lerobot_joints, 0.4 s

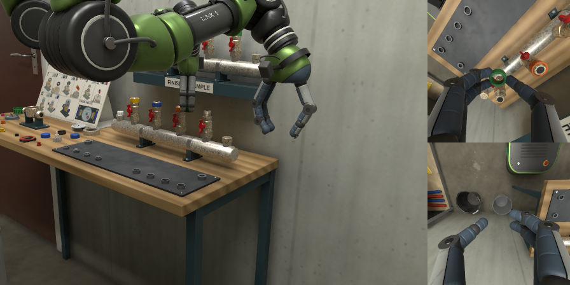R joints 9 -12 120 -39 -95 -111, 379 -335 195, 0 0 -100, -8 100 0, 37, tips 0 -28 146, 12 27 147, -12 27 147. L joints -29 12 87 -37 -85 -112, 536 42 164, -1 0 -100, 76 65 0, 22, tips 0 20 144, 12 -19 146, -12 -19 146. Torso joints 790. Base. Camera -298 -688 375, 77 58 -28, 61 -79 3
{"right_j1.pos": 8.5, "right_j2.pos": -12.3, "right_j3.pos": 120.0, "right_j4.pos": -38.8, "right_j5.pos": -95.4, "right_j6.pos": -111.4, "right_grip.pos": 29, "right_thumb_x.pos": 0.0, "right_thumb_y.pos": -27.6, "right_thumb_z.pos": 145.6, "right_index_x.pos": 11.5, "right_index_y.pos": 26.6, "right_index_z.pos": 146.6, "right_middle_x.pos": -11.5, "right_middle_y.pos": 26.6, "right_middle_z.pos": 146.6, "left_j1.pos": -29.3, "left_j2.pos": 12.3, "left_j3.pos": 87.5, "left_j4.pos": -37.4, "left_j5.pos": -85.3, "left_j6.pos": -111.8, "left_grip.pos": 17, "left_thumb_x.pos": 0.0, "left_thumb_y.pos": 20.0, "left_thumb_z.pos": 144.5, "left_index_x.pos": 11.5, "left_index_y.pos": -19.0, "left_index_z.pos": 146.0, "left_middle_x.pos": -11.5, "left_middle_y.pos": -19.0, "left_middle_z.pos": 146.4, "t1.pos": 789.8, "forward.pos": 0.0, "left.pos": 0.0, "turn_left.pos": 0.0}

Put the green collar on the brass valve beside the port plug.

{"right_j1.pos": 8.5, "right_j2.pos": -12.4, "right_j3.pos": 120.1, "right_j4.pos": -38.8, "right_j5.pos": -95.5, "right_j6.pos": -111.5, "right_grip.pos": 29, "right_thumb_x.pos": 0.0, "right_thumb_y.pos": -27.9, "right_thumb_z.pos": 145.6, "right_index_x.pos": 11.5, "right_index_y.pos": 26.2, "right_index_z.pos": 147.0, "right_middle_x.pos": -11.5, "right_middle_y.pos": 26.2, "right_middle_z.pos": 147.0, "left_j1.pos": -30.4, "left_j2.pos": 21.7, "left_j3.pos": 80.0, "left_j4.pos": -37.5, "left_j5.pos": -87.4, "left_j6.pos": -111.9, "left_grip.pos": 6, "left_thumb_x.pos": 0.0, "left_thumb_y.pos": 13.9, "left_thumb_z.pos": 142.0, "left_index_x.pos": 11.5, "left_index_y.pos": -13.1, "left_index_z.pos": 144.2, "left_middle_x.pos": -11.5, "left_middle_y.pos": -12.3, "left_middle_z.pos": 144.1, "t1.pos": 789.7, "forward.pos": -0.1, "left.pos": 0.1, "turn_left.pos": 0.0}
